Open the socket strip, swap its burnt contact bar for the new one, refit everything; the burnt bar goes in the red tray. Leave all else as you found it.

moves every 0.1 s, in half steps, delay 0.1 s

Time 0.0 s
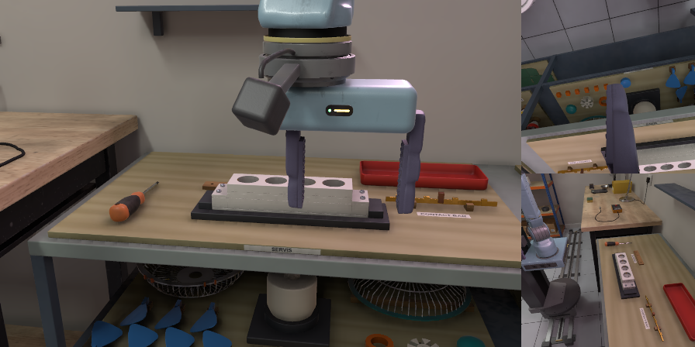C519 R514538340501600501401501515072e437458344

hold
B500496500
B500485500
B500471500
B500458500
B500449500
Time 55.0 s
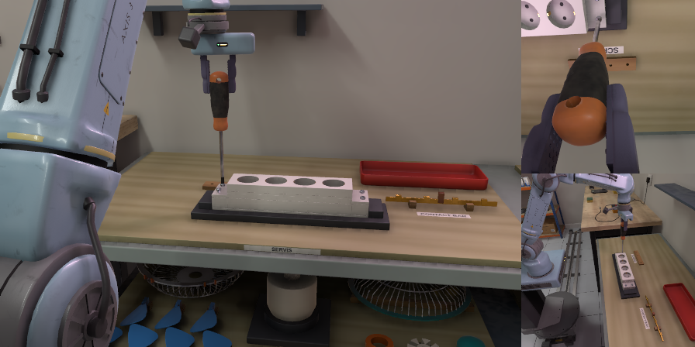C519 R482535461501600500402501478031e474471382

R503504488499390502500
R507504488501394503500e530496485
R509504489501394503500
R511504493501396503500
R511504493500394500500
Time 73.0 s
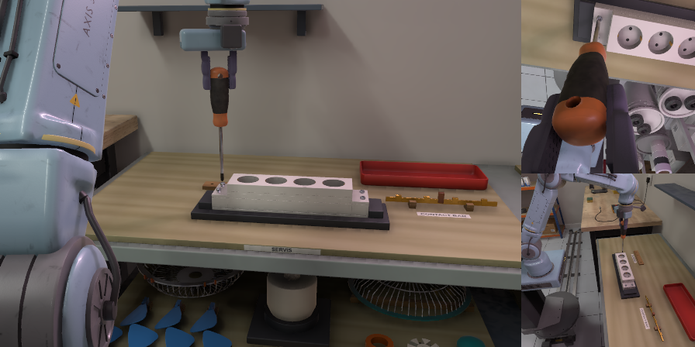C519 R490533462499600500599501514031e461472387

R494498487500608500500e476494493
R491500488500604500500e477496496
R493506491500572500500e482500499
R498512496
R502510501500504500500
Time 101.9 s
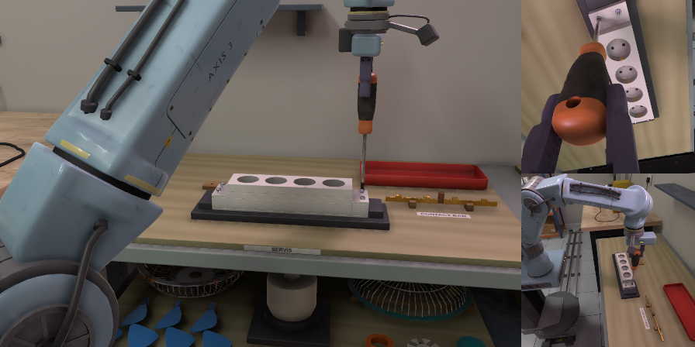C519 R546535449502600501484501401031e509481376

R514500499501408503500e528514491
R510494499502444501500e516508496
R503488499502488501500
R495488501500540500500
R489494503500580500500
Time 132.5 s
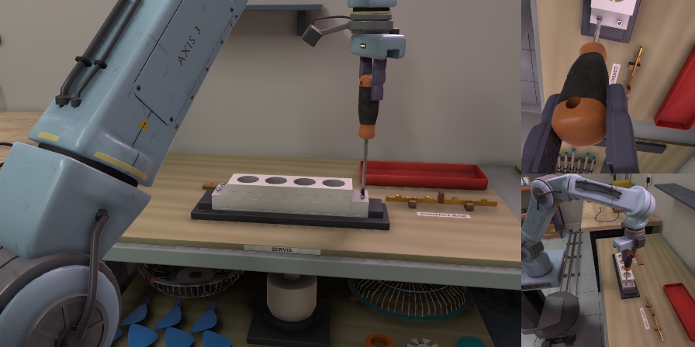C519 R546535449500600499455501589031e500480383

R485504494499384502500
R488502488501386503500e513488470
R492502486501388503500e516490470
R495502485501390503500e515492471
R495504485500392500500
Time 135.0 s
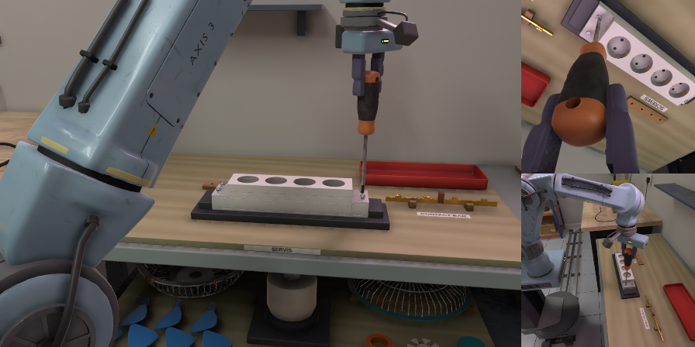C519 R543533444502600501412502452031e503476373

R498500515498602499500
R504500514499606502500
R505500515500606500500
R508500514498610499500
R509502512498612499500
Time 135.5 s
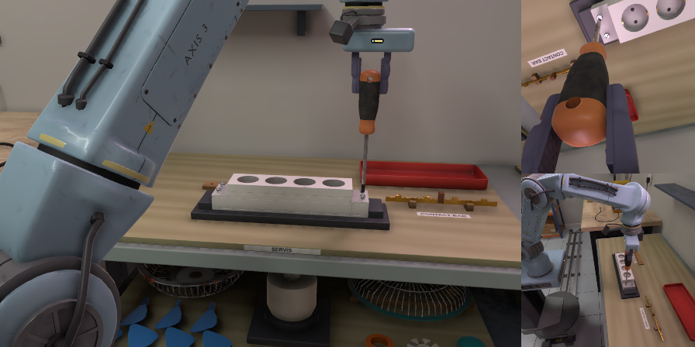C519 R544533448501600499412502548031e501478379

R512500507500614500500
R514498504500612500500
R515500502500610500500
R516502500498610499500
R515500498498614499500
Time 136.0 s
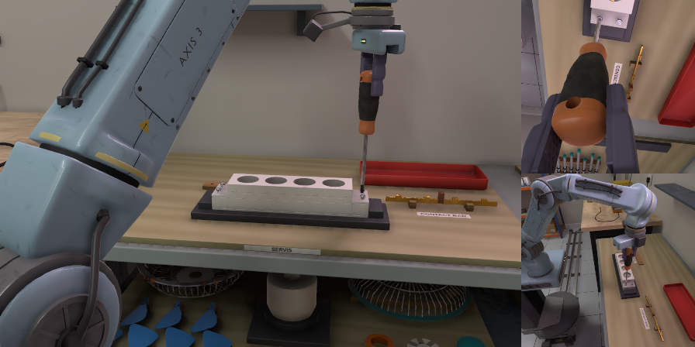C519 R548533449499600499500501600031e499481385

R513500494500612500500
R511500490500610500500e495498501
R510500487500608500500e493496500
R508500486500606500500e486494501
R504498486500608500500e480494502
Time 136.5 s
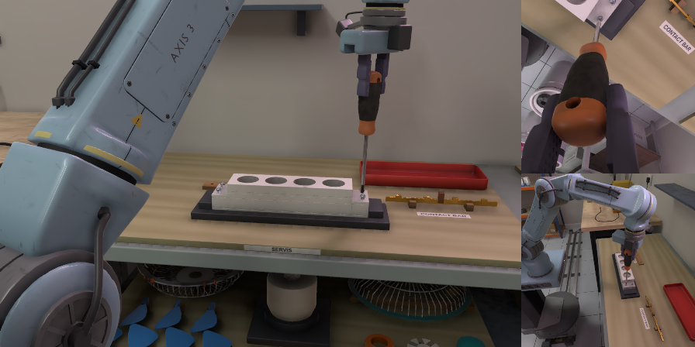C519 R550533446497600500586502550031e497481387

R499498486498606499500e478492501
R498500485498606499500
R495500485501606498500
R493500489501608498500
R490500489500608500500
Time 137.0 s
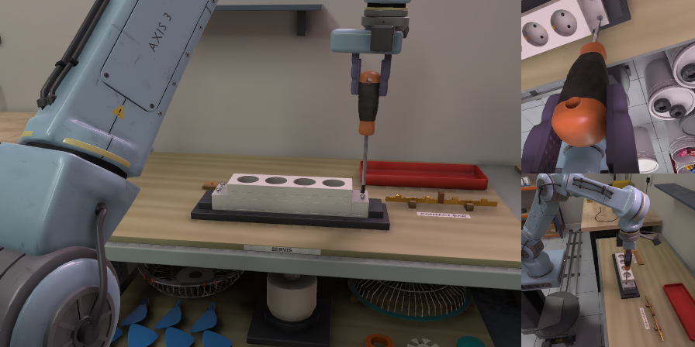C519 R550533443499600502588502453031e490479388

R489500491500608500500
R488500493500600500500
R490506497500564500500
R496512500
R500510500
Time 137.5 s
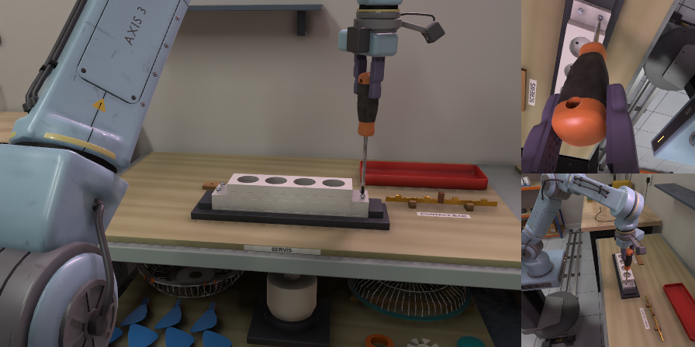C519 R547535441500600503538502408031e483478390

R500504500500500500500
hold
hold
R505502503500456500500
R510504506500412500500
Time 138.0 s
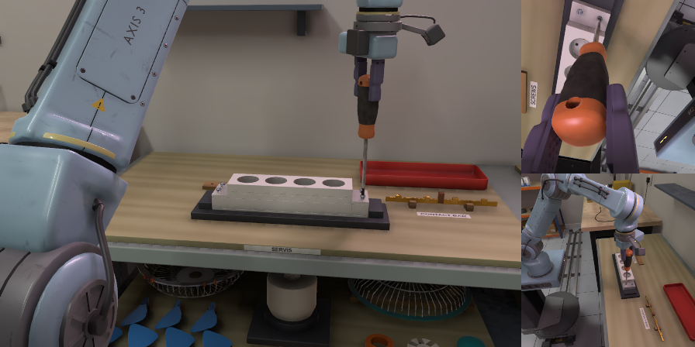C519 R548535441500600503549502413031e484478390

R514504508499398502500
R513504510500396500500
R509504512502396501500
R506504513502396501500
R504504516500396500500
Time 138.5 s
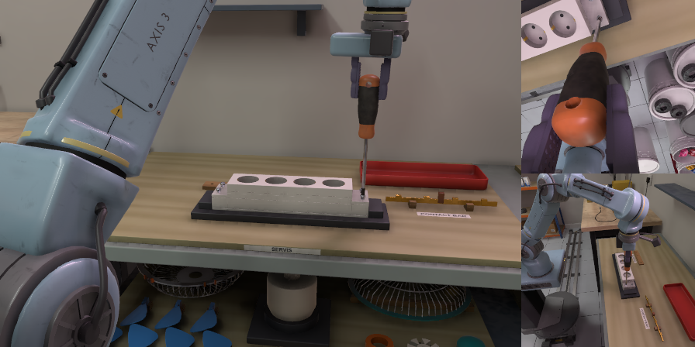C519 R550535444498600501600502491031e492480388

R502504515500398500500
R498504515501396503500
R496504514501396503500
R492504514502396501500e522504490
R491500511502404501500
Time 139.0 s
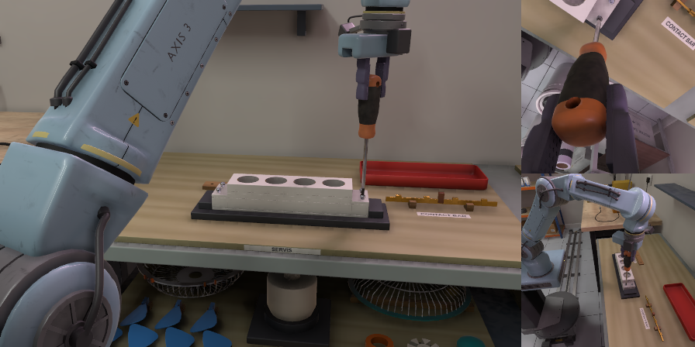C519 R550535448499600499564501576031e498481386

R493482508502438501500
R491462507500476500500
R466452515502490501500
R434458528504486500500
R404474536508472498500
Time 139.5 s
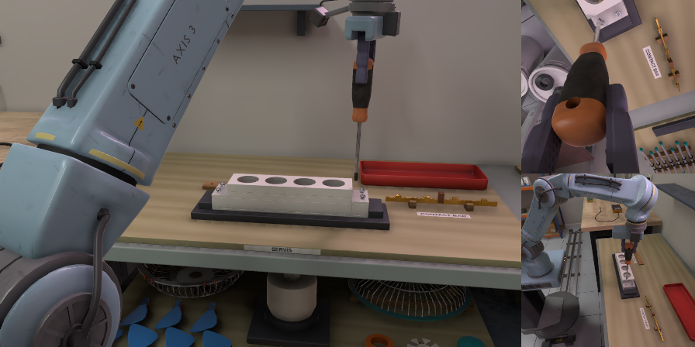C519 R542526452498600501536500593031e495479385

R389490534512458495500
R382496530517444494500
R381498527518438492500
R381500525518436490500
R379502524518436485500
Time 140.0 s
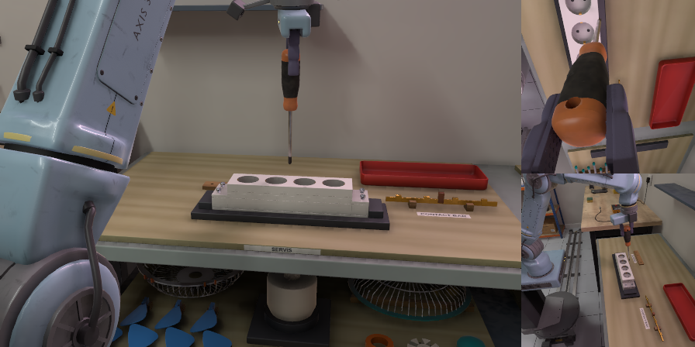C519 R510525460501599516485484598031e480469376

R380504522517436482500
R382504523517436482500
R382506523517438480500
R381508520517438475500
R381514520518438473500
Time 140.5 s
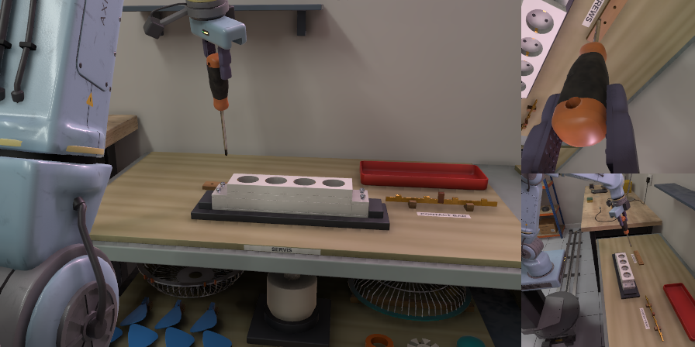C519 R477527466505594534429480567031e468463369

R386522520516440472500
R388534520516444470500
R391548519515450471500e473506519
R410564519511462478500
R430578519507474483500
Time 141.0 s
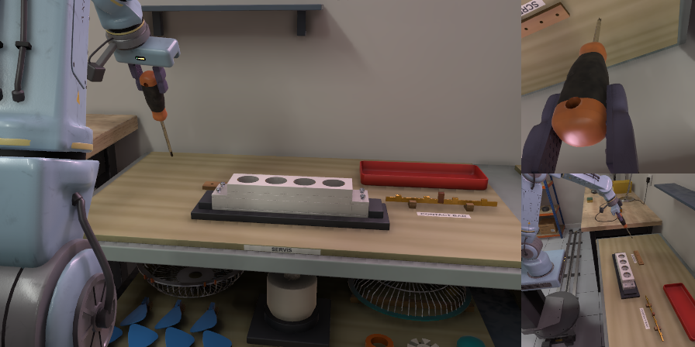C519 R449536471508587549403494525031e462464371

R458580512505486491500
R484566500
R498550480493500500500
R495542465483500501500
R495546453476500502500
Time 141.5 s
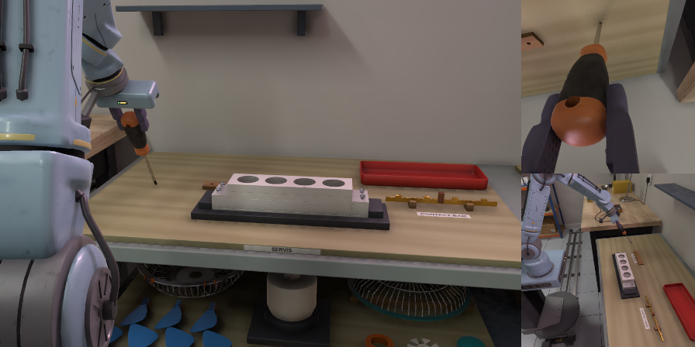C519 R441553471508586550401500516031e456467379

R496556449468500502500
R496566451466500498500
R496570451465498496500
R495574457465498496500
R497572466465502496500
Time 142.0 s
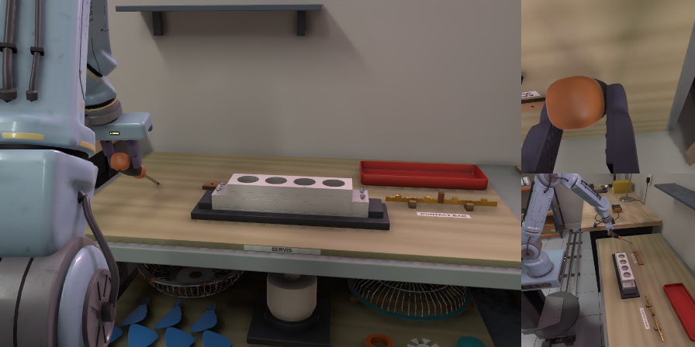C519 R439571457509597524401506513032e457471385

R496568475468504495500
R498560480471504494500
R500546488477504496500
R500534493483504497500
R500524496488502500500
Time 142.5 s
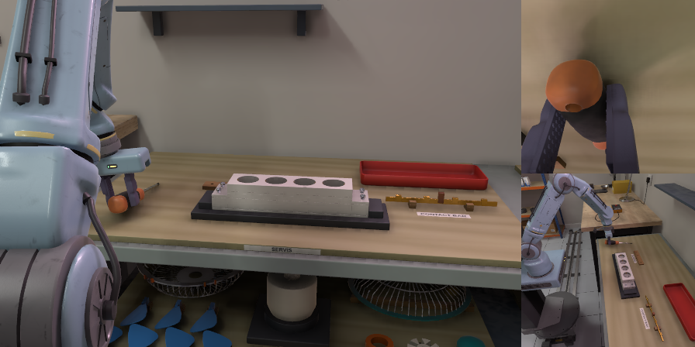C519 R439585452514599502402514515031e455480396

R502516497490502501516
R501508498
hold
hold
hold
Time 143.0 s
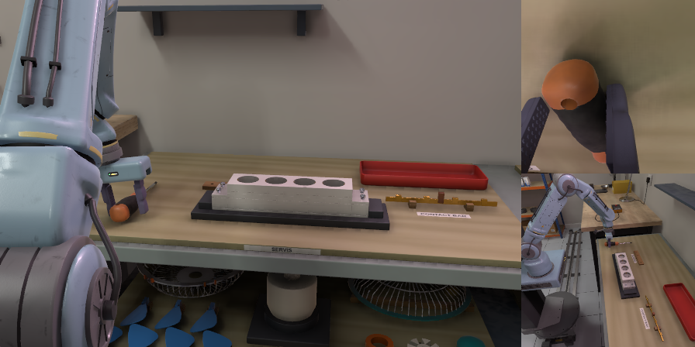C519 R439588452514599498402514515048e455482399

hold
R495494501
R490486501
R487470502
R492458502
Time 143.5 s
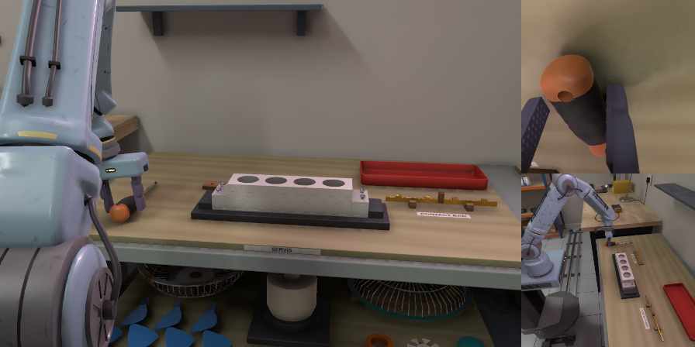C519 R437584452514599498402514515048e455480397

R503452502500502500500
R520452502500508500500
R553456506502524501500e533482480
R584462511501542503519e545486483
R607476512501558505500
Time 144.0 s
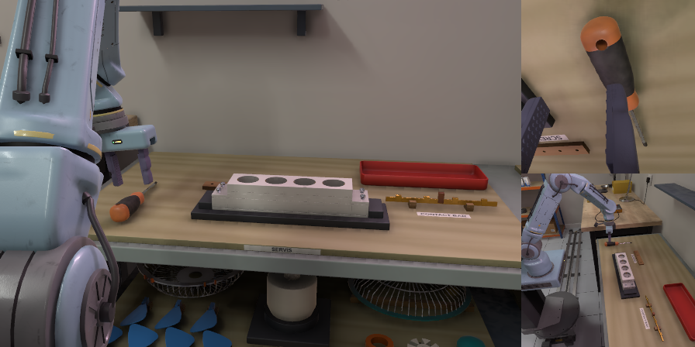C519 R448572453512599496407513533050e461475391

R611488512503570507500
R617496514504578505500
R615500514504576505500
R616500513505576503500
R617500514505576503500
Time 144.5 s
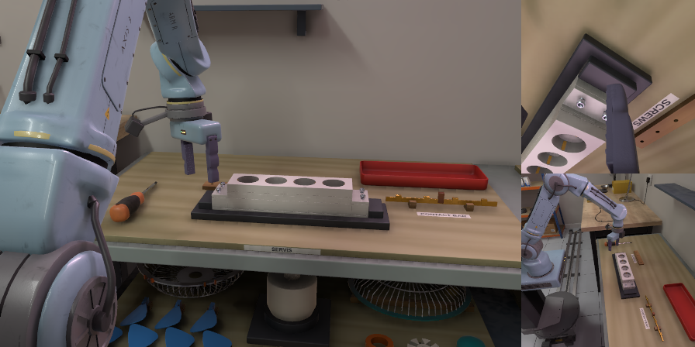C519 R479570457503600495450506586067e472476391

R615500514506576501500
R616502516506574501500
R613500513507562500500
R605500511505548499500
R578502509503528499500
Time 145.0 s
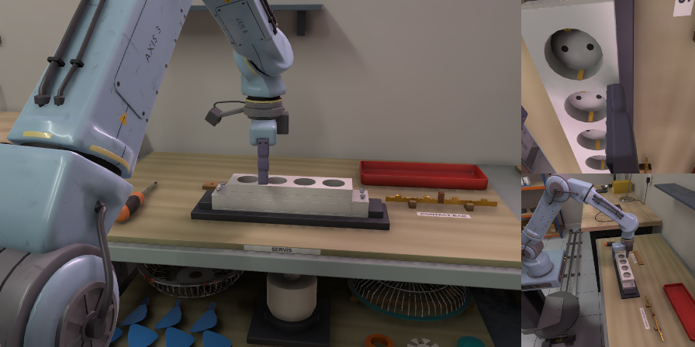C519 R510570461500600499510501599067e483482394

R554506507500512500500
R528506503
hold
hold
hold
hold
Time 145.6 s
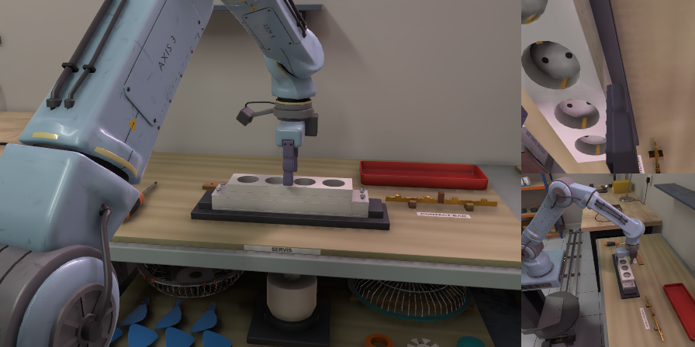C519 R518571462500600499515501599067e487484396

R500510500
R499520497503500499500e509504501
R499524497
R500520496500500500500
R498512496
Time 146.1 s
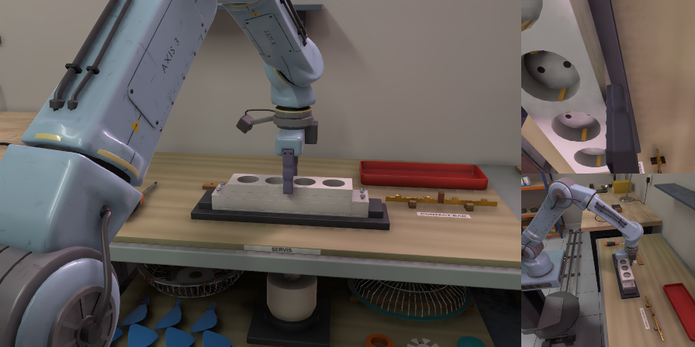C519 R518576461500600500515500599067e488485396

R498504496
R499500497
hold
R500500500500500500460
R500500500500500500460
R500500500500500500460
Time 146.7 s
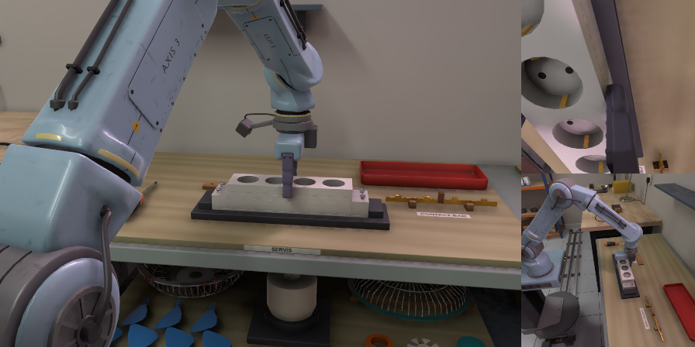C519 R517576461500600500515500599061e488485396

R500500500500500500460
R500500500500500500490
R500500500500500500490
R500500500500500500490
R500498500
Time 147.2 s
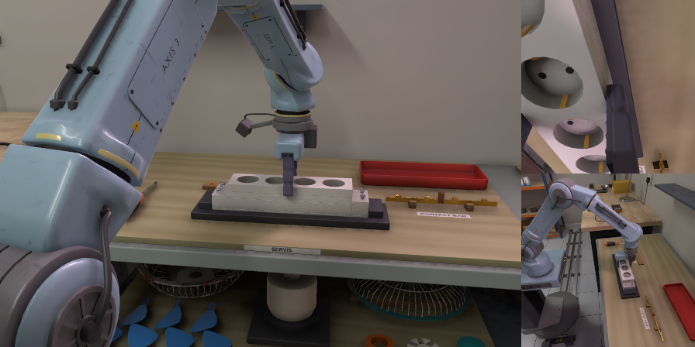C519 R517576461500600500515500599057e488485396

R500494500
R500486500
R500482500
R500488500
R500496500
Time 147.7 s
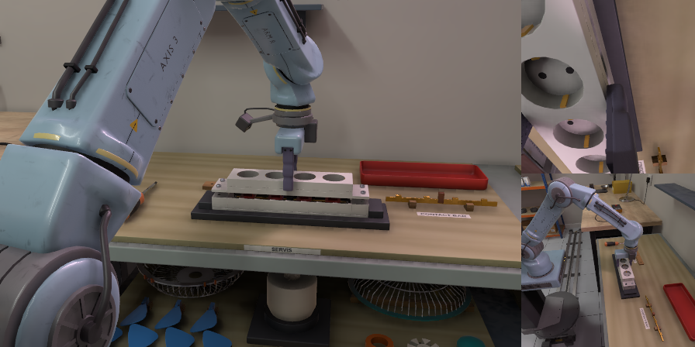C519 R517573461500600500515500599057e488484395

hold
hold
R498490485
R494484466
R491486437
R487500416
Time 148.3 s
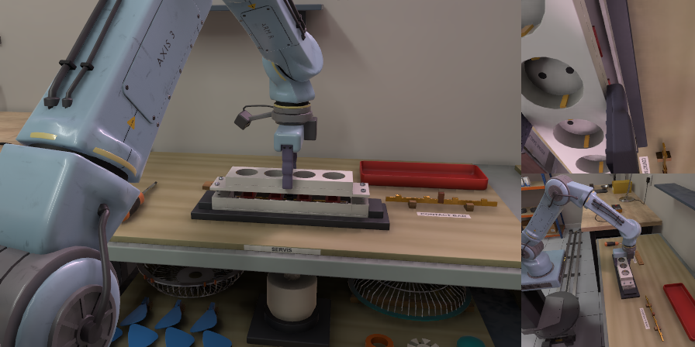C519 R517571457500600500515500599057e487481393

R488524414
R491546429
R495552457
R498540485
R499526497
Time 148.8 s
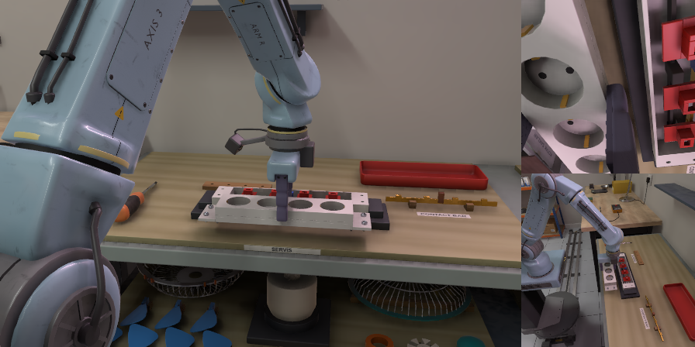C519 R514580438500600500515500599057e486476385

R500516500
R500508500
R500506500
R500504500
R500504500
